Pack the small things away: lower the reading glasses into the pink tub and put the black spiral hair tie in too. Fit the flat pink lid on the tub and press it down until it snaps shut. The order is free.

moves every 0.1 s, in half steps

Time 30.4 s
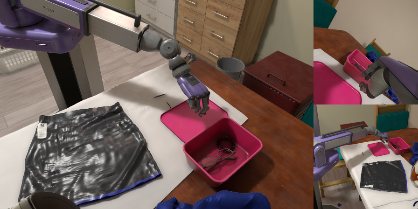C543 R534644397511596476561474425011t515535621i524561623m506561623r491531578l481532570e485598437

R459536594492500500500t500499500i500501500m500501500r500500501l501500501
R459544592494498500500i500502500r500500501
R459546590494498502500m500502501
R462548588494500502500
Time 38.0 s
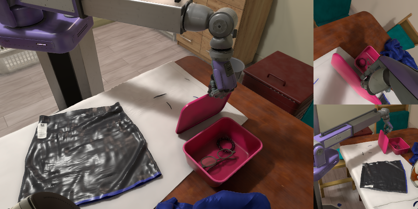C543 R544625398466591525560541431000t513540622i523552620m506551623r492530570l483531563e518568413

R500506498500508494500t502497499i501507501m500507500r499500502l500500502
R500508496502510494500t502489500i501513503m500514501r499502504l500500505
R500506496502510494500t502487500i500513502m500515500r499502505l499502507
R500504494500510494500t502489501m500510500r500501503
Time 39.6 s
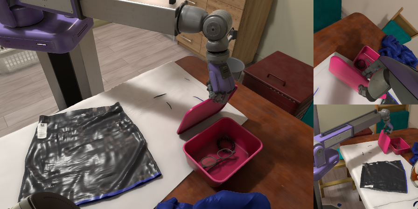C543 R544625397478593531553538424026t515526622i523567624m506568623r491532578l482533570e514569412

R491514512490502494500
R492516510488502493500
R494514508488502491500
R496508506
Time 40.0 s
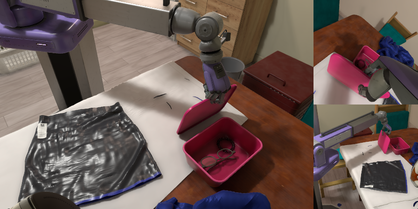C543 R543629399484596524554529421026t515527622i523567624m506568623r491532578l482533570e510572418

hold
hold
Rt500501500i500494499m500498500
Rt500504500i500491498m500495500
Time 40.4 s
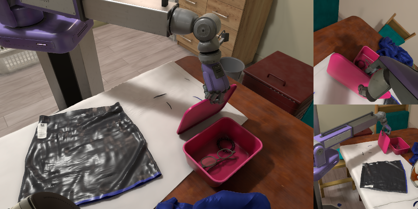C543 R543629399485596523554528421025t515527622i523566623m506567623r491532578l482533570e509573418

Rm500495500
Rt500504500i500497500m500495500
Rt500504500i500501500m500495500
Rt500504500i500501500m500495500
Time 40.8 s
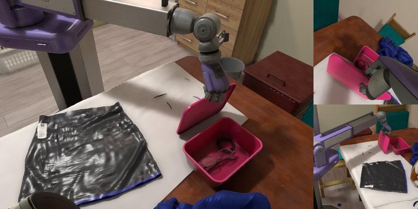C543 R543629399484596523554528421014t515532622i523560622m506561623r491532578l482533570e509573418

Rt500504500i500498500m500495500
Rt500504500i500499500m500495500
Rt499504500m500495500
Rt499504500i500498500m500495500
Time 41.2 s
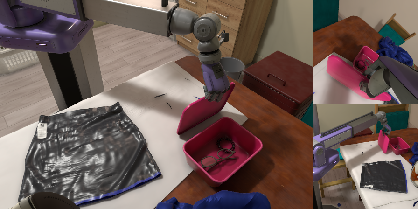C543 R543629399484596523554528421006t515536622i523559622m506555623r491532578l482533570e509573418

Rt500499500i500496499m500499500
Rt500499500
Ri500496499
hold
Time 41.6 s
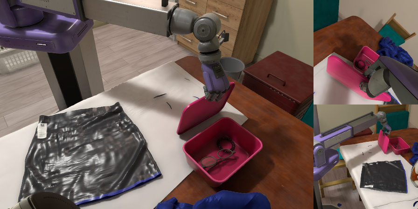C543 R543629399484596523554528421004t515535622i523555621m506554623r491532578l482533570e509573418

Rt500502499i500501500m500498499
Rt501510497i499498500m499494498r500499498l501500499
Rt502517493i499494498m499491495r500499496l501499496
Rt502521491i498491497m499489494l502499496
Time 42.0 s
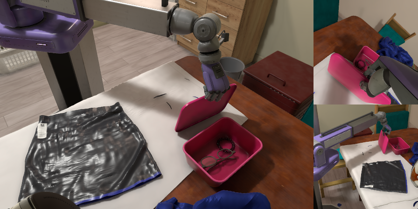C543 R543629399484596523554528421000t515538621i523554621m506552623r491531577l482532569e509573418

R496494502r500499496l502499496
R494476506r500499496l502500496
R492456510m499490495r500499496l501499496
R491446512r500499496l501499496
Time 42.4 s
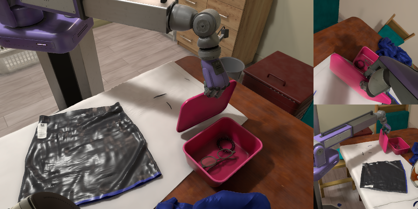C543 R542625400485596523554528421000t515538622i523552620m506552622r492530572l483531563e509569419

R492448510498498500500r500499496l500499496
R496460506496486504500r500499496
R498466502492474508500r500499496l500500498
R498464500486464507500r500500496l501501498
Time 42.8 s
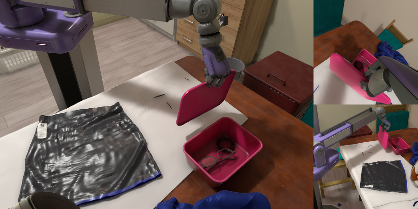C543 R541617401480596518560527425000t515538622i523552620m507552622r492529568l483530559e508562421

R498454498480456507500
R498452498476452509500r500500497
R498458498471448511500
R496468496467444512500r500500497
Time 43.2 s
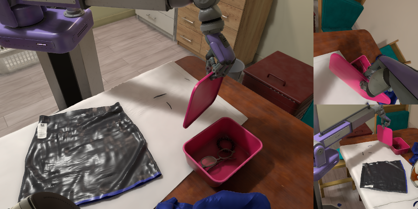C543 R541608400472596494581520445000t515538622i523552620m507552622r492529566l484531557e507556425

R494474494463442514500
R492480492459440518500
R492486492457440520500
R490496492457440524500
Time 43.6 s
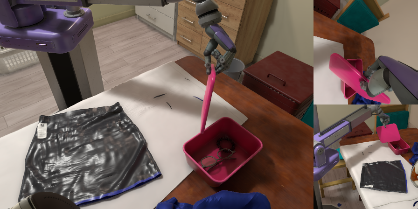C543 R540603397472585455595520478000t515538622i523552620m507552622r492529565l484531556e504556431

R491502490455440526500
R491508490452440530500
R489514487454440532500
R489520487456442536500
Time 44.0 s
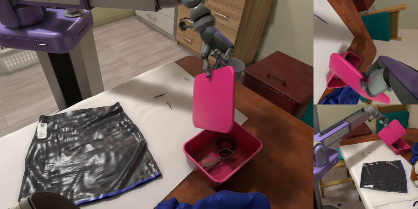C543 R539604393484559421592538510000t515538622i523552620m507552622r492529565l484531556e499562436

R489524485456444538500
R489530485458446542500
R487534483460446544500
R487538483464448544500
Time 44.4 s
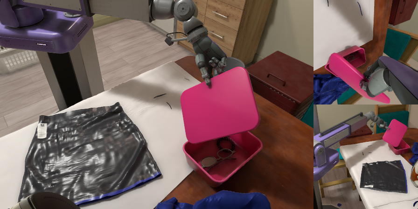C543 R538610389506531405568569526000t515538622i523552620m507552622r492529565l484531556e495572438

R487538483466450542500
R487540483468452542500
R489538483470454541500
R489540485472458537500
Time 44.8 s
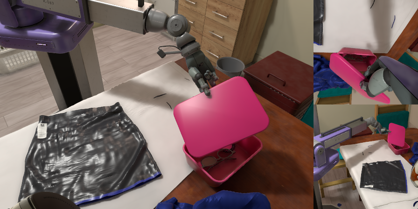C543 R537617386533514407534591525000t515538622i523552620m507552622r492529565l484531556e490582436

R489544485472460535500
R491544488474464531500
R493544490477466529500
R494552494481470525500
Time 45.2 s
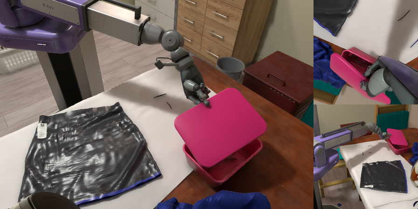C543 R536627384554507416507599513000t515538622i523552620m507552622r492529565l484531556e487591434

R494558496483476521500
R496540498489486511500
Rt501520491i499494498
hold
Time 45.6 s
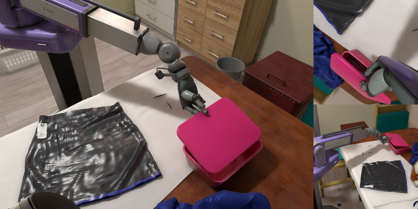C543 R536635383563506423496600505000t515538622i523552620m507552622r492529565l484531556e485599433

hold
R498514500498498504500
R498532498496496508500
R498544498
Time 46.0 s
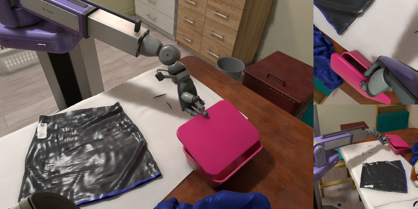C543 R536638383564507423493600503000t515538622i523552620m507552622r492529565l484531556e486602433

R498544500
R498544500
R498540500500500500500
R498534500
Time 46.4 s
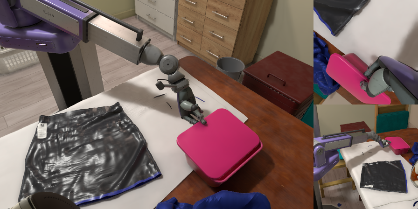C543 R536648383564507424493600502000t515538622i523553621m507551622r492529565l484531556e486610433

R498528500
R498514500
hold
hold
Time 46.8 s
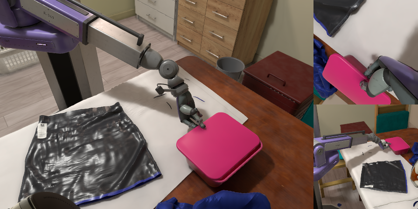C543 R536651383564507424493600502000t515538622i523554621m507551622r492529565l484531556e486613433

hold
R500498502
R502498504t501515494i499493498m499493497
Rt500505498i500498499m500498499r500500499l500500501
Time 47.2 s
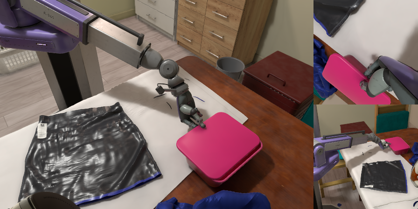C543 R536651384564507424493600502000t515538622i523554621m507551623r492529565l484531556e486613433

Rt500499500i500501500m500501500r499500500l499500500
Rr499500500l501500500
Rm500501500r501500500l501500500
Rt500499500i500501500r501500500
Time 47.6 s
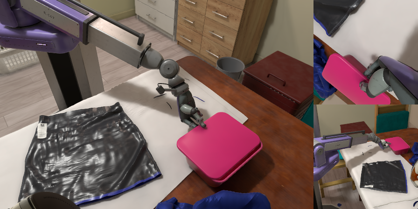C543 R536652384564507424492600503004t515536622i524556622m507553623r492529565l484531556e487613433

Rt500497500i500503501m500503500
Rt500493500i500507502m500508500r499500503l500499504
Rt500492500i500509501m500512500r499501505l499500509
Rt500496500r499501505l499500506
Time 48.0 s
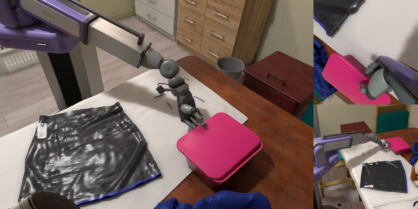C543 R536652384564507424492600503017t515530622i524563623m507561623r492529569l483530560e487613433

Ri500503500m499505500l499502509
Rt500501500r500501503
R496498502r500501503l500501506
R487498511r500501503
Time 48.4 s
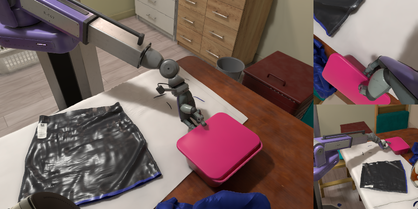C543 R536651384564507424492600503022t515529622i524566623m506566623r492530575l482532568e486613433

R481498521r499501503l500501502
R477492523l500501502
R479484515r500500501
R486476503
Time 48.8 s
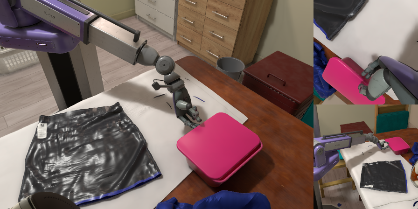C543 R532650388564507424492600503022t515529622i524566623m506566623r491531578l481532570e482612437

R492474496
R500482490
R507492486
R511496485
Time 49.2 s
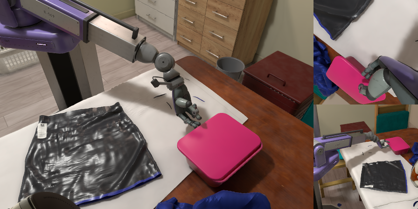C543 R532647386564507424492600503022t515529622i524566623m506566623r492531578l481532570e482609436

R509498486
R504498492
hold
hold
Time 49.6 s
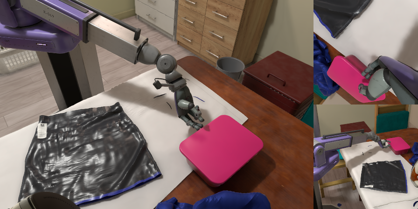C543 R534647384564507424492600503022t515529622i524566623m506566623r492531578l481532570e484609434

hold
hold
R502500500
R504500500
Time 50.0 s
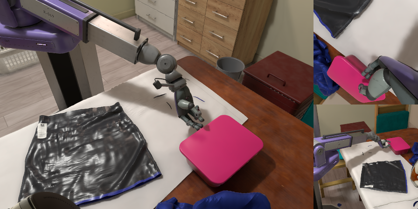C543 R534647384564507424492600503022t515529622i524566623m506566623r492531578l481532570e484609434

R504500498
R502500498
hold
hold
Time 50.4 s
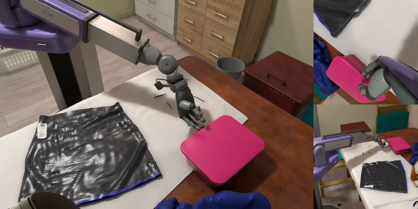C543 R535647384564507424492600503022t515529622i524566623m506566623r492531578l481532570e485609434

hold
hold
R492476508t500503500i500497500m500496500
R487456515502504496500t500505500i500495500m500495500
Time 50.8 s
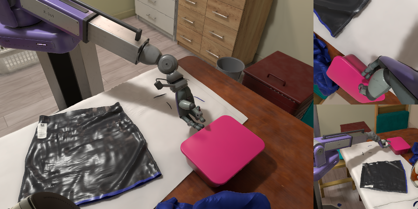C543 R534646384564507424492600503020t515530622i524565623m506565623r492531578l481532571e485608434

R487450519513516485500i500495499m500495500
R491458516523530473500t500504500i500496499m500497500
R500468508532542464500t500503499i500499500m500498499l501500500
R508472500536552456500t501508497i499497500m500496498r500499497l501500498
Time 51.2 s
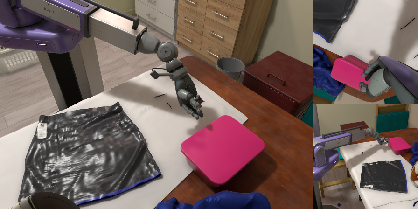C543 R532637387550509414511598517010t516535622i524560622m506560623r492531578l481532570e484600437

R519476489543558450500t499501500i500501500m500499500r499500500l501500500
R527478477547562446500t499498501m500501501r500500501
R536482464549568444500t500505498i500498499m500497499r500500499l501500500
R538486456549572442500t500499501i500499500m500501501r500501500l500500501
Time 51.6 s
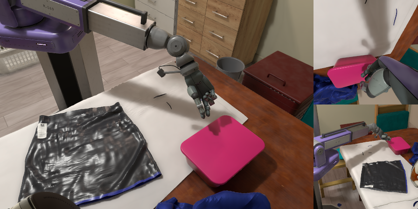C543 R537634383515527405556577531006t515538621i523559622m506558622r491531578l482532570e493593431

R536490456551574440500t500503499i500498499m500498499r500500499l501500500
R532492462553574439500t501509497i499495499m500496498r500499496l501500497
R530494463553576439500t502516493i499492498m500492496l502499496
R528498461551576438500r500499496l502499496
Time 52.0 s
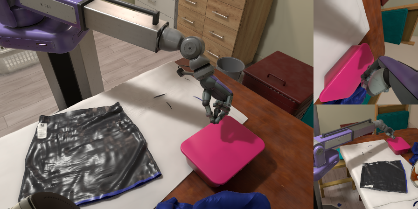C543 R543634375485561422593535510000t516546618i523555621m506554620r492531575l482531567e503588419

R526504461549576440500t499491504i501504501m500505503r500501503l500501502
R522506463549574444500t499490504m500506503r500501503l500501502
R518510465547570448500l500501502
R516512469543566450500r500500501l500501502
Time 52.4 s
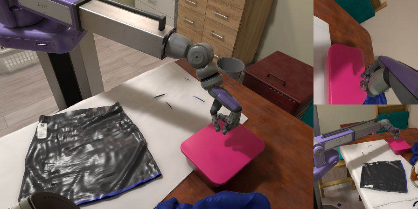C543 R548637368483590459593501465006t515538622i524559622m506558623r492531577l482532568e507587408

R511514473538560454500l500501502
R507516480534554460500
R503518488528546467500l500500502
R498520494521536473500
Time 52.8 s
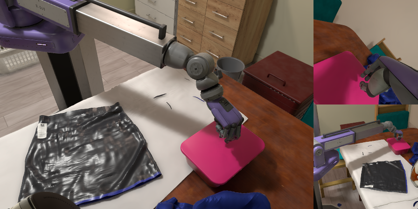C543 R551641365501599486570490430008t515536622i524559622m506559623r492531578l482532570e506590401

R496528498513522485500
R498532500
R500528502
R498522502
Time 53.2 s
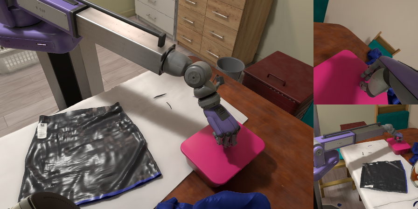C543 R551647365506599492562490423007t515537622i524559622m506559623r492531578l482532570e506596401

R498520500
R498526500t500498501
R500532498500500500500t500495502
R498536498t499492503
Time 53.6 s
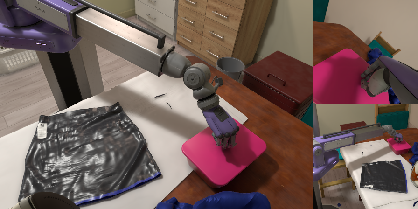C543 R551648365507599491563489423002t515542619i524559622m506559623r492531578l482532570e506598401

R498538498t499491504
Rt499489505
Rt500494503i499498500m500498500
Rt500500501i499495499m500495499r500499496l501500497
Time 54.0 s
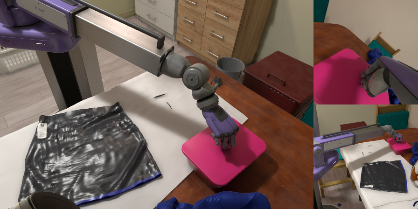C543 R551648365508599491563488423002t516542619i524559622m506560623r492531578l482532570e506598401

R500534498t501506498i499493498m499493497l501499496
R500524498r500499496l502499496
R498508500t501503499r500499496l502499496
R496494500t501501501i499498500m500496500r500499496l501500496
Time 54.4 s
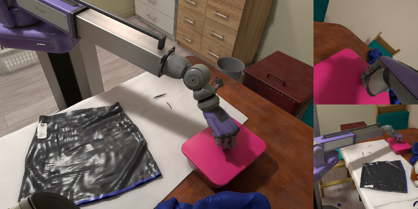C543 R551649365507599491563489423000t516546617i523555621m506557621r492530574l483531565e506598401

R494480502t501500501l501500497
R485466513494502496500t500496502i500502501m500502501r500500499l501500501
R475460527487504489500t499488503i501509502m500509502r500501503l500500502
R462472544477506483500t499482503i501513502m500514502r500500504l499500503
